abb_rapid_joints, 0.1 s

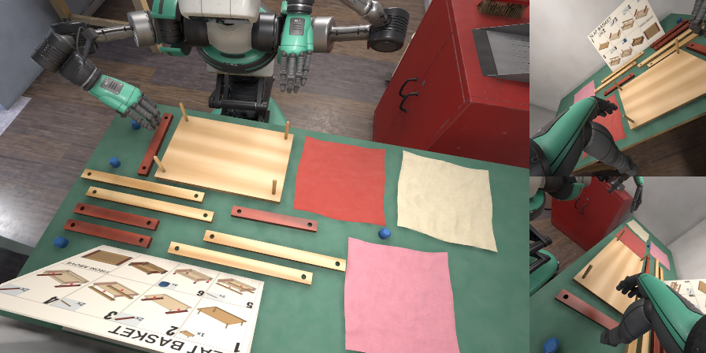R joints 131 55 -75 91 126 -91 -41, 549 -184 931, -1 -1 -100, 7 100 -1, 81, tips 15 -1 125, 21 95 126, 4 95 126, -12 94 122, -28 98 106. L joints 158 68 -73 128 105 -105 63, 412 199 998, 0 0 -100, -100 0 0, 96, tips 15 12 123, 21 -106 124, 4 -106 125, -13 -107 122, -28 -104 102. Torso joints 41. Base. Camera 1012 198 1511, -48 -4 -88, -10 99 1
T_ROB_R: MoveAbsJ [131.1,55.4,-75.0,90.6,126.0,-90.9,-40.6], vmax, fine, tool0;
T_ROB_R: g_MoveTo 80.8;
T_ROB_R: Set_thumb [15.2,-0.6,124.7];
T_ROB_R: Set_index [21.0,95.1,125.8];
T_ROB_R: Set_middle [4.1,95.4,125.6];
T_ROB_R: Set_ring [-12.4,94.3,121.6];
T_ROB_R: Set_little [-28.2,97.6,105.9];
T_ROB_L: MoveAbsJ [158.3,67.8,-73.4,128.3,105.3,-105.4,62.9], vmax, fine, tool0;
T_ROB_L: g_MoveTo 96.0;
T_ROB_L: Set_thumb [15.1,12.0,123.1];
T_ROB_L: Set_index [21.1,-105.7,124.2];
T_ROB_L: Set_middle [4.0,-106.2,125.3];
T_ROB_L: Set_ring [-12.5,-106.9,121.6];
T_ROB_L: Set_little [-28.1,-104.4,102.2];
Set_torso [41.2];
Set_base [0.0,0.0,0.0];

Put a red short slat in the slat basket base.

T_ROB_R: MoveAbsJ [130.3,56.5,-76.0,92.3,125.8,-89.1,-41.2], vmax, fine, tool0;
T_ROB_R: g_MoveTo 74.6;
T_ROB_R: Set_thumb [15.1,2.3,124.7];
T_ROB_R: Set_index [21.0,92.4,125.7];
T_ROB_R: Set_middle [4.1,90.4,125.6];
T_ROB_R: Set_ring [-12.4,90.7,121.6];
T_ROB_R: Set_little [-27.2,93.6,107.9];
T_ROB_L: MoveAbsJ [158.4,67.8,-73.3,128.3,105.3,-105.5,62.9], vmax, fine, tool0;
